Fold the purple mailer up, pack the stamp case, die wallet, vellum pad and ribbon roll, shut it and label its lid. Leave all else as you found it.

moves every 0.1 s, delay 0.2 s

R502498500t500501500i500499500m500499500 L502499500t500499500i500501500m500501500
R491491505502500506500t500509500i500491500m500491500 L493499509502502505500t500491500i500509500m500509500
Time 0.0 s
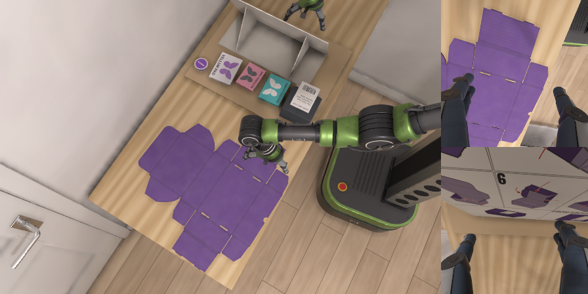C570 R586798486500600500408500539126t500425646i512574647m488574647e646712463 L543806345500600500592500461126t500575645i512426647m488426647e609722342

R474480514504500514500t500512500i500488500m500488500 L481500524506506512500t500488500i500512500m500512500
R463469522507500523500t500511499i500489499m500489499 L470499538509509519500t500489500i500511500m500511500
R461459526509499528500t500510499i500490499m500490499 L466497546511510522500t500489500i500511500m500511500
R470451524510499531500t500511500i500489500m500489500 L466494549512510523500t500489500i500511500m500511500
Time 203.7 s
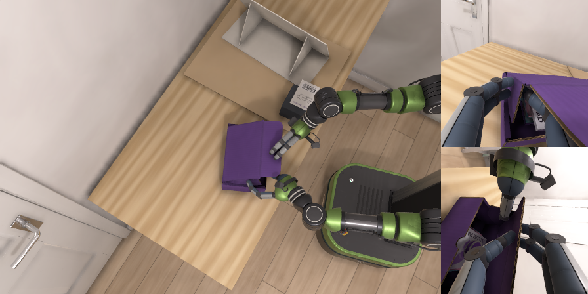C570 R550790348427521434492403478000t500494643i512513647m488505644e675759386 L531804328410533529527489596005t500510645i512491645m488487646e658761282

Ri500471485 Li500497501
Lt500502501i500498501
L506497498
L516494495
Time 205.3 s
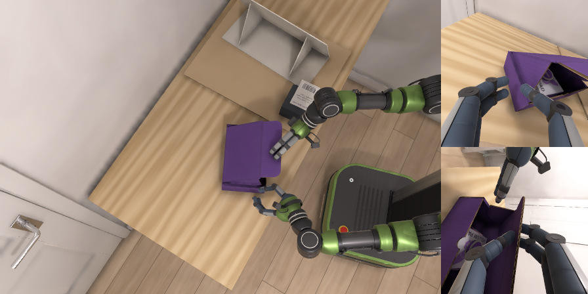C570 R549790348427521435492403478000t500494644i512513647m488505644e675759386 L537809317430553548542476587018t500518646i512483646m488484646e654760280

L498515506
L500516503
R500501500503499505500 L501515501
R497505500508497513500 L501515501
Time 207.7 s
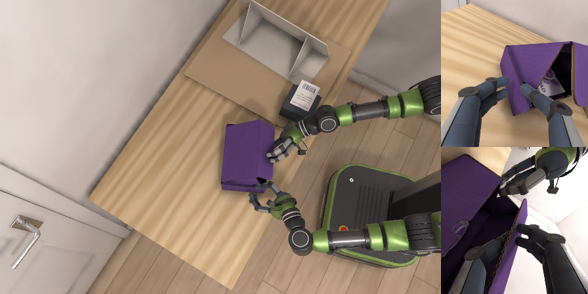C570 R545798348426496433543420458000t500493644i512511646m488507645e675759385 L535813320432552551543473586018t500518646i512483646m488484646e645759280

R492476501490503474500t500497500i500503500m500504500
R493477502489503475500t500490501i500507500m500509501
R500480508491502481500t500482501i500516500m500517502
R510485515494501488500i500517499
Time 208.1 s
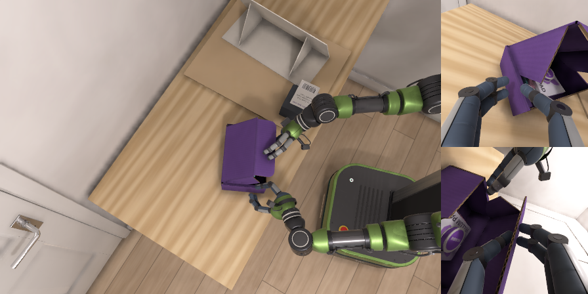C570 R543790349426510433518408466005t500490644i512516647m488510645e672758386 L535813320432552551543473586018t500518646i512483646m488484646e646759280

R519489520497501494500t500490500i500509499
R524491521499501496500i500501500
R527488515499503492500i500496500m500502500
R526483506499506485500
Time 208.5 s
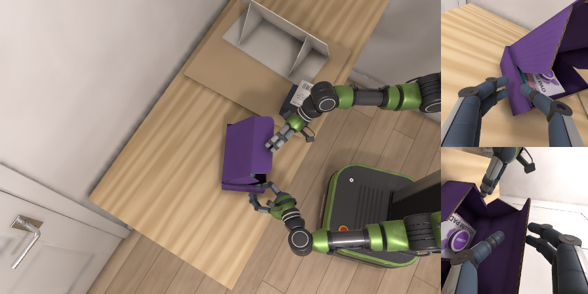C570 R546784352427518434501404474038t500473645i512531646m488525647e672758387 L535813320432552551544472586018t500519646i512483646m488484646e646759280

R515477495499509479500i500498500
R501473487500512476500
R484470482501515476500 Lt500496499
R473471480503517478500
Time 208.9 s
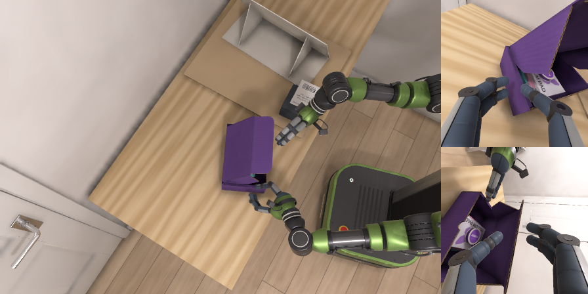C570 R555779356427528438485404475038t500472645i512528646m488527647e678759387 L535813320432552551543473586018t500518646i512483646m488484646e646759280

R465473482505519479500
R461475485506520481500 Lt500495500
R460479492507522482500
R461485500508524484500
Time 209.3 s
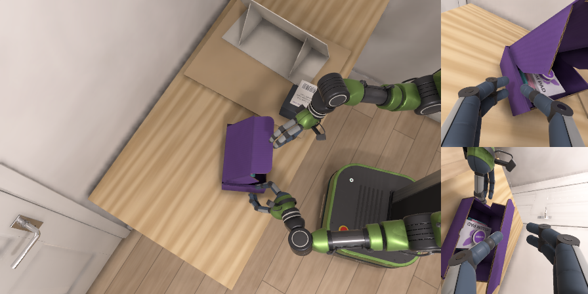C570 R548770350426549453456413479038t500472645i512528646m488527647e662754383 L535813320432552551543472586018t500518645i512483646m488484646e646759280

R465495511509524486500
R471504519509523488500
R481507517506516492500
R490505511
